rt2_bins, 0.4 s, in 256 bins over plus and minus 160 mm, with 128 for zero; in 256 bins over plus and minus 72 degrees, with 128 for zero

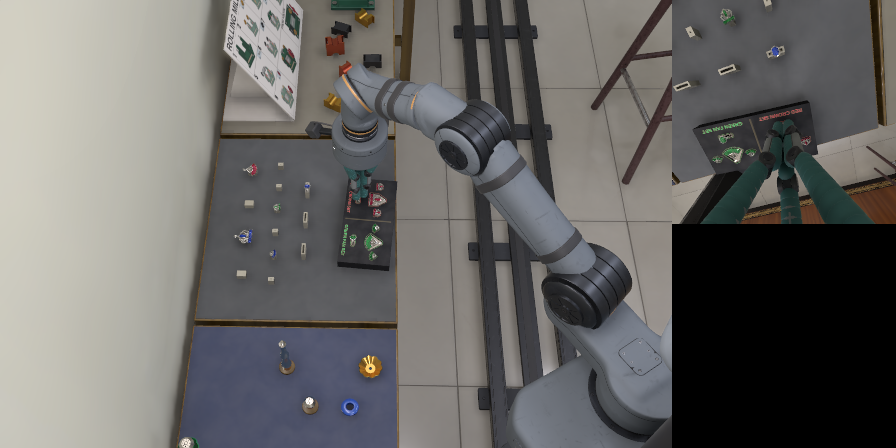R 665 154 41, 2 0 -100, 99 -10 2, 2. Base. Camera -138 598 1345, 49 -24 -84, -48 -88 -3

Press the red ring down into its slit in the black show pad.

0 114 137 151 128 128 138 255 128 128 128
